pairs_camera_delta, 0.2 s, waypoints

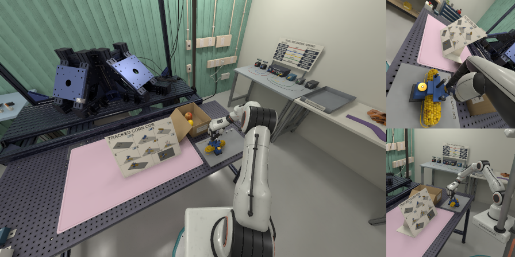R 154 79 997, -12 71 69, -99 -6 -10, 0, tips 15 59 175, 24 75 179, 9 64 89, -14 60 80, -31 59 72. Base. Camera 847, 0 -71 -71

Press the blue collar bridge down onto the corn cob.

position x=-1 y=-6 z=-6 rotation rx=+0.0 ry=+0.0 rz=+0.5 thumb thumb_x=+10 thumb_y=+29 thumb_z=-12 index index_x=+6 index_y=-35 index_z=-17 middle middle_x=+0 middle_y=+0 middle_z=+0 ring ring_x=+0 ring_y=+0 ring_z=+0 little little_x=+1 little_y=+0 little_z=+0 | base forward=+0 left=+0 turn_left=+0.0
